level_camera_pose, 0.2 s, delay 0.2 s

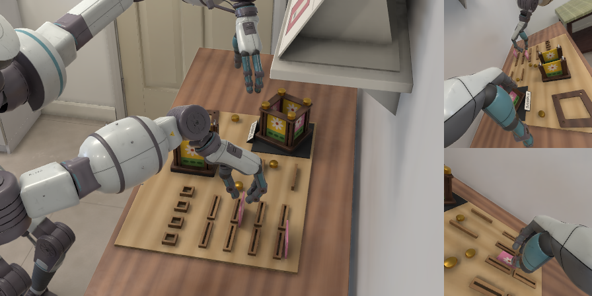R 53 1018 1100, 5 100 1, 98 -5 -18, 16, tips 21 40 153, 34 76 155, 9 76 155. L 71 947 1538, -1 100 -1, -28 1 96, 119, tips 21 14 152, 30 -130 154, 6 -130 154. Base. Camera 1114, 0 62 78, 100 0 0
R513754525505600501598495482016t500500500i500500500m500500500 L518737634499600499472501596119t500500500i500500500m500500500 B500500500

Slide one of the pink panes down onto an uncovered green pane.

R513759525504600500598496482016
